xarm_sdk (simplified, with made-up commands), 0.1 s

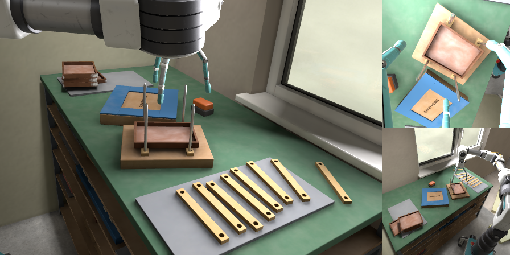R 474 -401 986, 0 0 -100, -64 77 -1, 175, tips 0 -95 200, 82 47 199, -82 47 199. Base. Camera -259 -841 1290, 80 41 -44, 49 -87 8
arm.set_servo_cartesian([473.8, -401.4, 986.2, -179.6, 0.0, -140.4])
arm.set_gripper_position(850)
arm.move_thumb(0.0, -94.8, 199.7)
arm.move_index(81.8, 47.0, 199.2)
arm.move_middle(-81.7, 47.2, 199.4)
base.move(0.0, 0.0, 0.0)

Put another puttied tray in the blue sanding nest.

arm.set_servo_cartesian([515.8, -366.6, 1010.7, -179.7, 0.0, -130.4])
arm.move_thumb(0.0, -94.8, 199.0)
arm.move_index(81.8, 46.9, 199.3)
arm.move_middle(-81.7, 46.7, 199.5)
